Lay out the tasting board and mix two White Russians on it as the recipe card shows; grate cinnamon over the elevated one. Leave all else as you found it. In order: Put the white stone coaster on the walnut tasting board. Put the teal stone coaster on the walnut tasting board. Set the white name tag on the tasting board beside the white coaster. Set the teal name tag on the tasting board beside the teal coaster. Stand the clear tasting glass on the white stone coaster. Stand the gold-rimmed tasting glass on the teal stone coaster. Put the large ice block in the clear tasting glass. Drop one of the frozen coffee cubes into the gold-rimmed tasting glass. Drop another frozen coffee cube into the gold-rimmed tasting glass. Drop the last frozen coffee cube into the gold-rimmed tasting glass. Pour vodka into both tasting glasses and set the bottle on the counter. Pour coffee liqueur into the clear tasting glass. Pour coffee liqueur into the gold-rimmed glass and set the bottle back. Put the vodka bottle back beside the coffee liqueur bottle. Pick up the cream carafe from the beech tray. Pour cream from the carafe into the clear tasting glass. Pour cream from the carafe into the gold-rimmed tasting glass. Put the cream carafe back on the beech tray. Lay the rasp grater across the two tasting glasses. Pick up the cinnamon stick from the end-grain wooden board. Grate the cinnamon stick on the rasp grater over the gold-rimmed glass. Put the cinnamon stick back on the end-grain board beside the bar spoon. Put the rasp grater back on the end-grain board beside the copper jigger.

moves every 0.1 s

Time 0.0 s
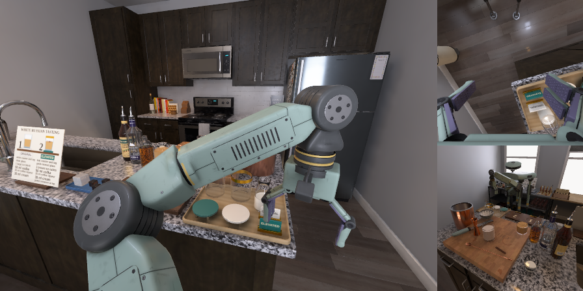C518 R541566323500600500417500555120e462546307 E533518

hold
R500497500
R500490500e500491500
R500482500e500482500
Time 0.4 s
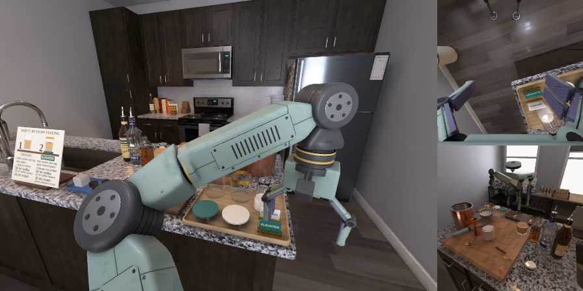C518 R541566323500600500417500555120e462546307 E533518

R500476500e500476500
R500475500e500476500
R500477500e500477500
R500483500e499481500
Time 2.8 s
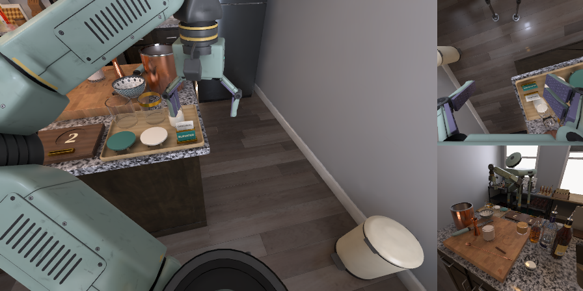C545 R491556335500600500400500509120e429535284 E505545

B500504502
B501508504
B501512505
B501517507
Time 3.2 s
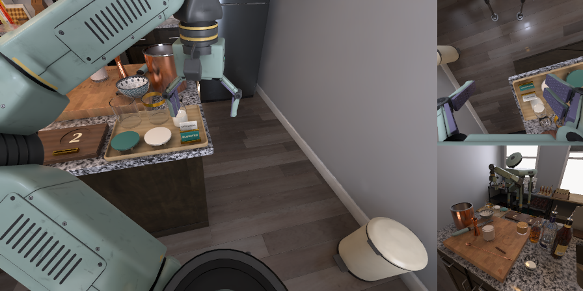C545 R491556335500600500400500509120e428535284 E505545

B502521508
B502525510
B502528512
B502531513
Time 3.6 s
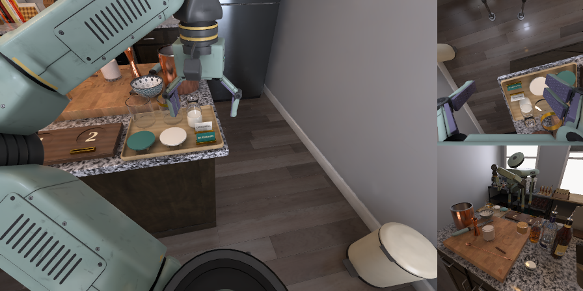C545 R491556335500600500400500509120e429535283 E505545

B503534515
B503536515
B503538516
B502542517
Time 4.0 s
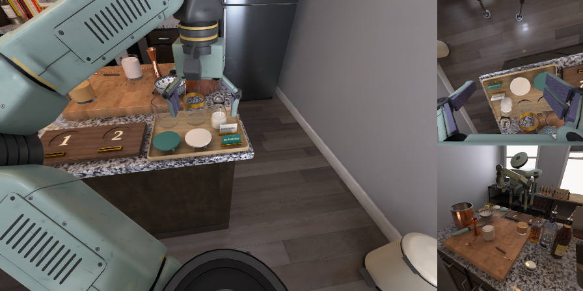C545 R491556335500600500400500509120e426535283 E505545

B502543518
B503545519
B503546520
B503545519
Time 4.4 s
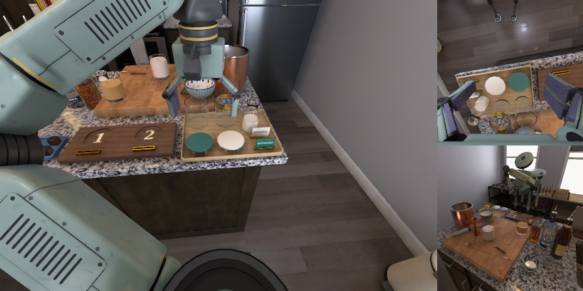C545 R491556335500600500400500509120e429535283 E505545

B503545519
B503545519
B503545519
B503544519
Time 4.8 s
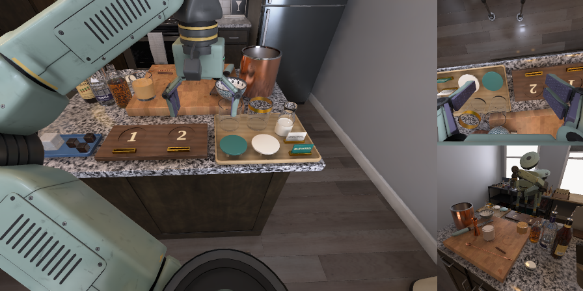C545 R491556335500600500400500509120e426535283 E505545

B503543518
B503542518
B503539517
B503537516
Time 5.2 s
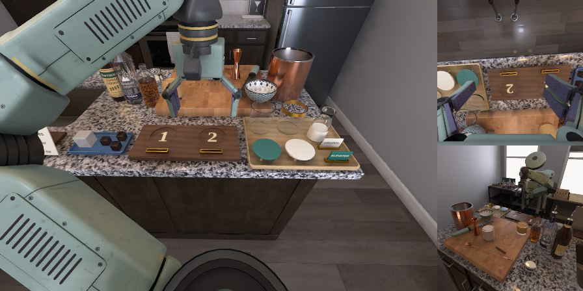C545 R491556335500600500400500509120e426535283 E505545

B502534514
B502532513
B502528512
B502524510
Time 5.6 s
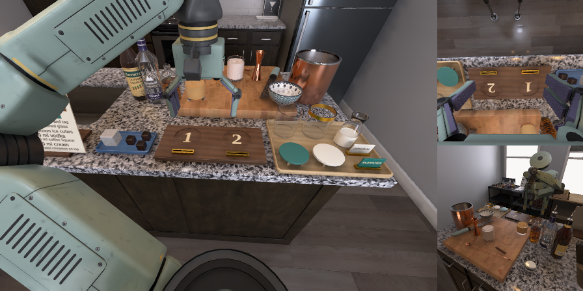C545 R491556335500600500400500509120e429535284 E505545

B502521509
B501517507
B501513505
B501508503
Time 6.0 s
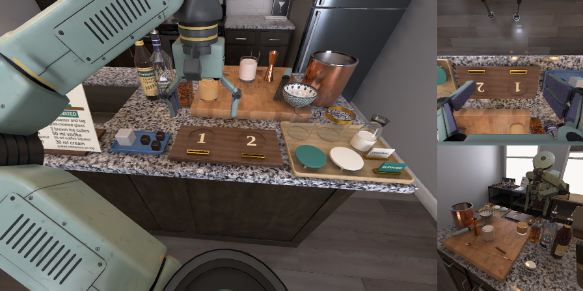C545 R491556335500600500400500509120e428535284 E505545

B501504502
hold
hold
R501499500500500499484
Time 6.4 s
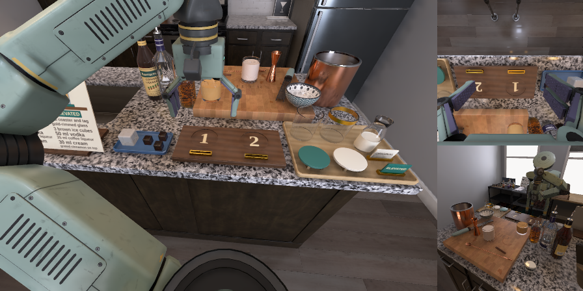C545 R491556335500600500400500509120e429535284 E505545

R503495500503499497500
R508492501505497494500
R522491501505490493500
R538493501503484494500
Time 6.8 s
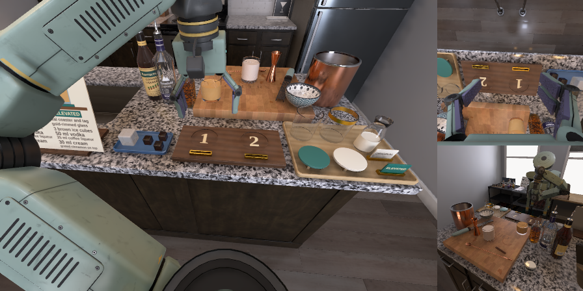C545 R495553335507600505400507502104e429535283 E505545

R550496501501480496500e520480514
R554498501499478497500e525483524
R556500501498477497500e529491535
R557500501498476497500e533498542
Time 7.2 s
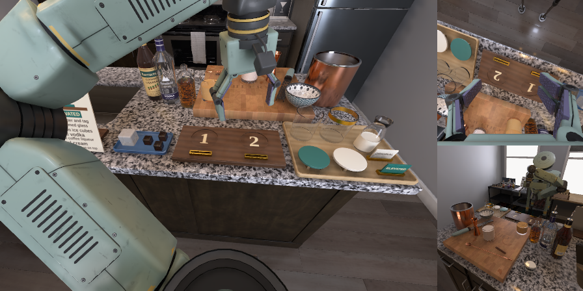C545 R517552336509599507405511472104e439528292 E505545

R555500501498477498500e536503544
R556500501498477498500e540502542
R555500501498477497500e541500535
R556500501498476497500e545503535
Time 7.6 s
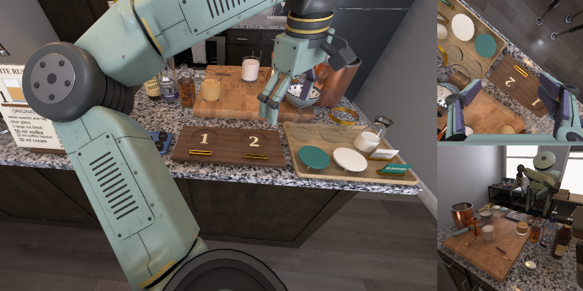C545 R540552336509599507420512441104e455528309 E505545

R554503501498477498500e547504531
R553507501498478499500e548505528
R552513501498478500500e547503521
R550518501498479500500e547508520
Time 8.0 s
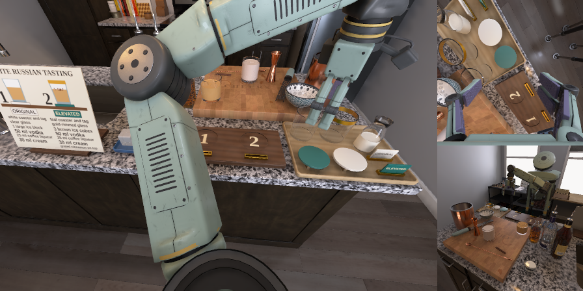C545 R563555337507600506443510418104e476529321 E505545

R549524501497479501500e546508516
R547527502497480501500e544504511
R546528502497480502500e543504508
R545529501497480502500e546516512
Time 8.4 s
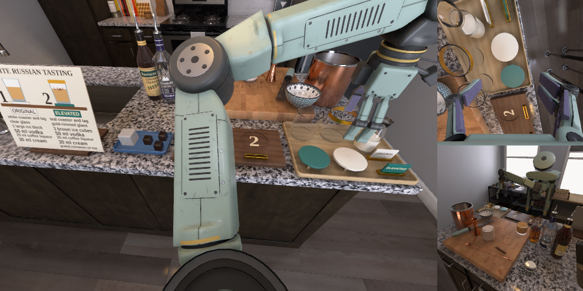C545 R583565337503600504469504405104e495531326 E505545

R542531501497482501500e542521511
R534531501498486501500
R520524501499491500500
R509517501
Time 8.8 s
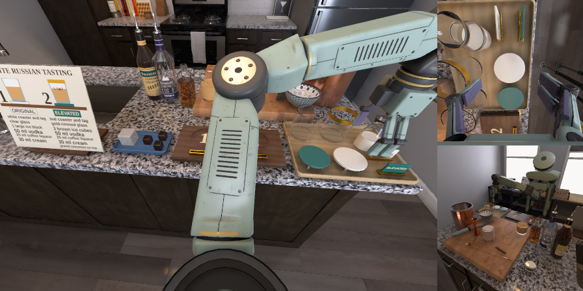C545 R597577337500600500490500401104e510538329 E505545

R502510501500499500500
R500504501500500500500
R500501500
hold
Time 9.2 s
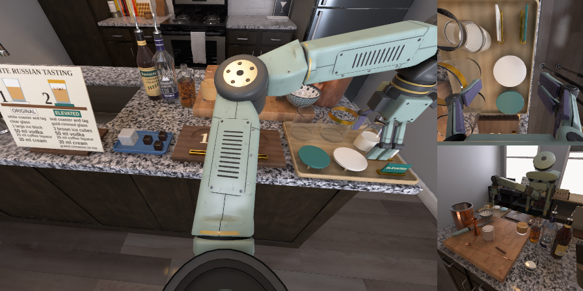C545 R598580337500600500491500400104e510539330 E505545

hold
hold
R500507501
R500515501
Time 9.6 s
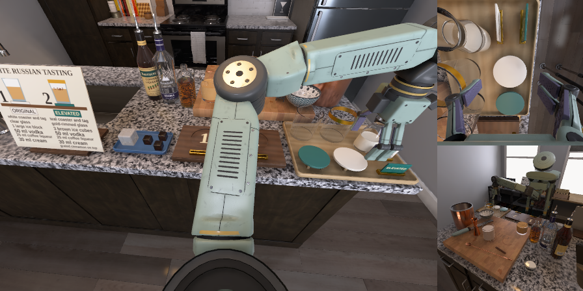C545 R598581337500600500491500400104e510539330 E505545

R500524501
R500529501
R499529501
R499525501
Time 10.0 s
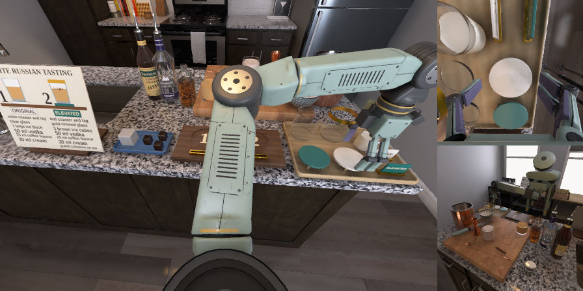C545 R597593338500600500491500400104e509544332 E505545

R500516500
R500510500
R500504500
hold
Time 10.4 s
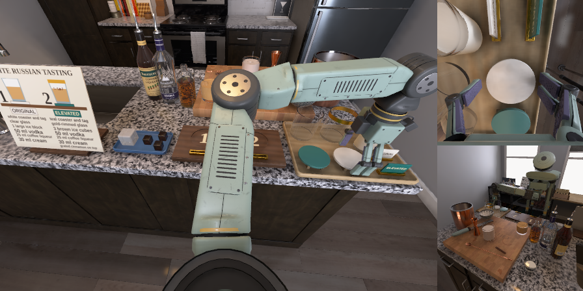C545 R598597338500600500491500400104e508546333 E505545

hold
R500500500500500500477
hold
R500500500
hold
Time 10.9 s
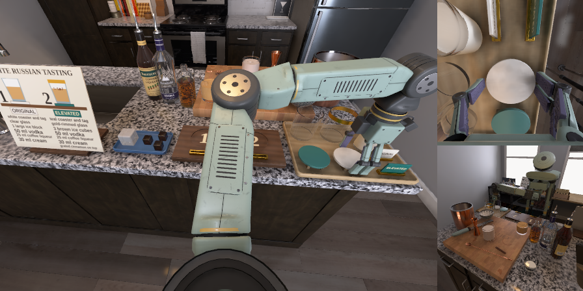C545 R598597338500600500491500400090e508546333 E505545

hold
hold
hold
hold
R500499500500500500490
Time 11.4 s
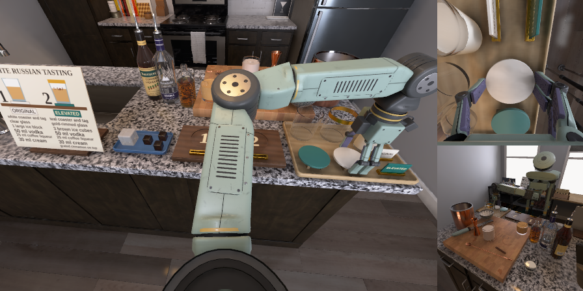C545 R598597338500600500491500400089e508546333 E505545

R500496500
R500492499
R497484499
R492478500500499500500
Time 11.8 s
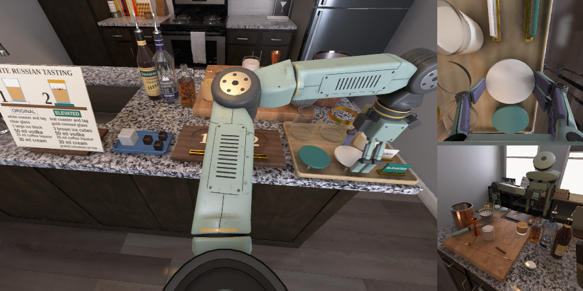C545 R597593337500600500491500400089e508545332 E505545

R479479502
R466486503
R455493504
R449498504
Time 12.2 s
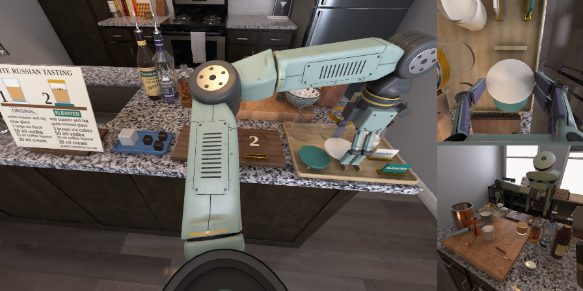C545 R587587338500600500491501400089e495542331 E505545

R447500504
R445500504
R447500505
R446500507
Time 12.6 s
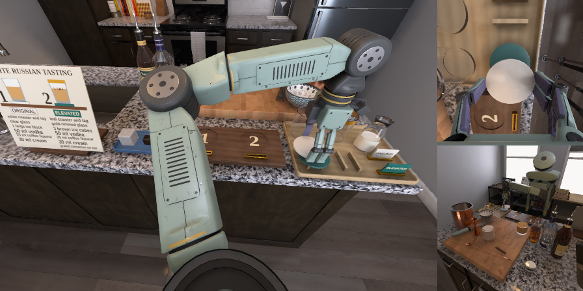C545 R562587340501600500491501400089e474543328 E505545

R447500509
R447501510
R447500511
R447500513
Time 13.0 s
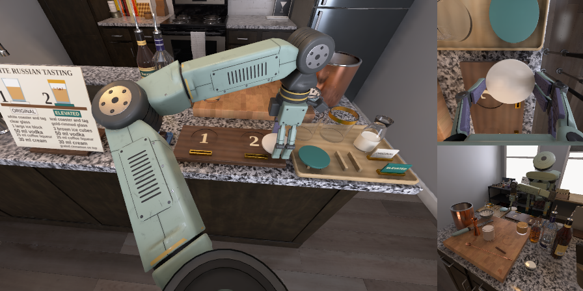C545 R539587344501600500491500400089e455547320 E505545

R448500515e464498473
R448500517e467496472
R448500518e471502475
R448500519e474506477
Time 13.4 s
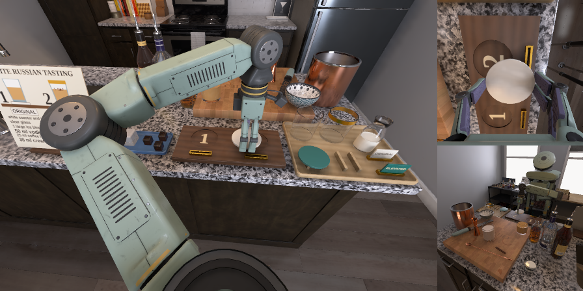C545 R520587350501600500491500400089e440549309 E505545

R449500520e478496474
R450500520e482493475
R451500519e484500480
R454502518e487506486
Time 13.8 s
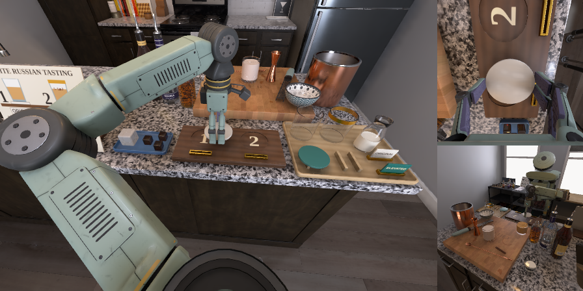C545 R496587359501600500491500400089e432548300 E505545

R468504513
R484505506
R494503503
R498502501
